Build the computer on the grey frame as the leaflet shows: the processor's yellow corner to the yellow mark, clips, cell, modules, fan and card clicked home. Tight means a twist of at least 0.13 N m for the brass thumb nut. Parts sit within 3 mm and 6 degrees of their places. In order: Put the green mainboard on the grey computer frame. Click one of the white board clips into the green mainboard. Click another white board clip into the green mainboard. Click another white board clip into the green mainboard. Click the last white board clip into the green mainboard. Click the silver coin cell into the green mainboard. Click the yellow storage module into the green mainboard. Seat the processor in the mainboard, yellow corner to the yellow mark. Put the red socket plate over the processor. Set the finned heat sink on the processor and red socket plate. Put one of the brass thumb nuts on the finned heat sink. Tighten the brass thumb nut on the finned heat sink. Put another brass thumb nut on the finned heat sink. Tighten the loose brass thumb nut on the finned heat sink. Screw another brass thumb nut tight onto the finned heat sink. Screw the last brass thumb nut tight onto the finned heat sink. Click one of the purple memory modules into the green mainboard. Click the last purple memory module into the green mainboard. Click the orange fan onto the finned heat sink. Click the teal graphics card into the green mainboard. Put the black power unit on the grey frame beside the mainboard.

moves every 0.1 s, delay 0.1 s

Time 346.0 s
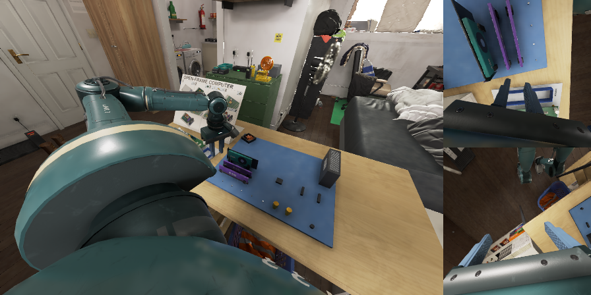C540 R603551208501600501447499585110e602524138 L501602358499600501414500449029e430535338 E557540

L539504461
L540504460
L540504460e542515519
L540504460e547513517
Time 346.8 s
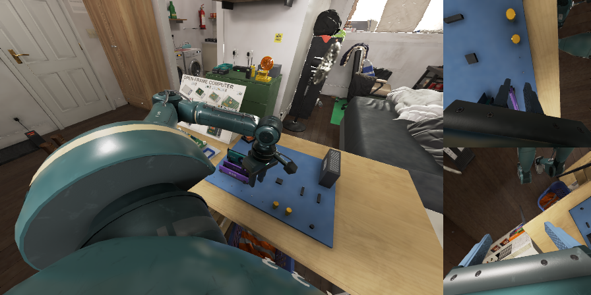C540 R603551208501600501447499585110e602524138 L537606321500600500414500448029e472550352 E557540

L530503470
L521501479500500499500
L513501487
L506501495
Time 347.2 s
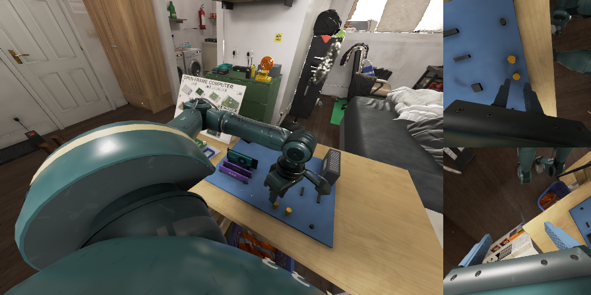C540 R603551208501600501447499585110e602524138 L549607309501600500414501449029e487554351 E557540

hold
hold
hold
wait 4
L500502500
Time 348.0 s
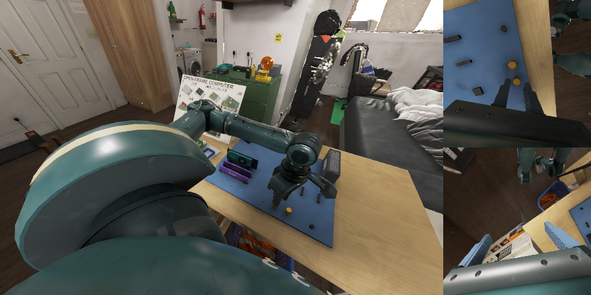C540 R603551208501600502447499585110e602524138 L550607308501600500414501449029e487554351 E557540

L500512500e500501500
L499522500
L499522500
L500516500
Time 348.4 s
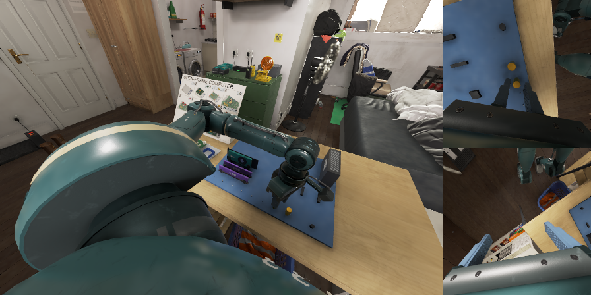C540 R603551208501600502447499585110e602524138 L549613308501600500414501449029e487556350 E557540

L500508500
L500503500
hold
L500500500500500500472
